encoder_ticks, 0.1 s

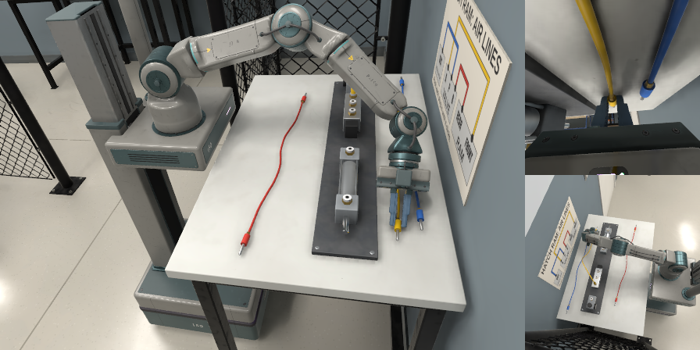R joints -6 70 -33 66 -20 48 -78, 689 -277 866, -5 -71 -70, 100 -7 0, 14. Torso joints 547. Base. Camera 586 -910 1542, -23 73 -64, 97 21 -11
1981,2842,1676,2794,1815,2593,1156,14,547,0,0,2048

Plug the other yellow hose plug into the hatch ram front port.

1982,2830,1677,2804,1822,2584,1166,0,547,0,0,2048
